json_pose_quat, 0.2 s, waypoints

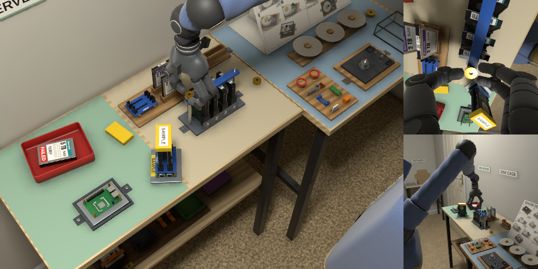R 684 215 129, 0 -1 -100, -97 -25 0, 25, tips 0 -24 158, 15 23 161, -15 23 160. Camera -95 732 1170, 50 -36 -79, -58 -81 0
{"arm": {"position": [0.684, 0.215, 0.129], "rotation": [0.003, 0.790, -0.613, 0.001], "gripper": 0.025, "thumb": [0.000, -0.024, 0.158], "index": [0.015, 0.023, 0.161], "middle": [-0.015, 0.023, 0.160]}}

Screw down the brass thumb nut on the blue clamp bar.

{"arm": {"position": [0.684, 0.216, 0.128], "rotation": [-0.002, 0.915, -0.404, 0.002], "thumb": [0.000, -0.025, 0.158], "index": [0.015, 0.023, 0.160]}}
